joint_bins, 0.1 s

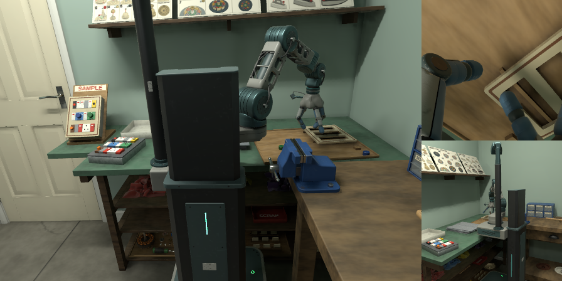R joints 79 -32 28 99 0 53 34, 369 -458 99, 0 0 -100, 16 -99 0, 36, tips 0 -28 158, 124 0 138, 0 27 158, -124 0 138. Torso joints 579. Base. Camera -894 -99 539, 92 10 -37, 8 -100 -6

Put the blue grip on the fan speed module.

131 135 135 117 129 132 124 57 128 128 128 128 128 128 128 128 128 128 128 128 128 128 128 128
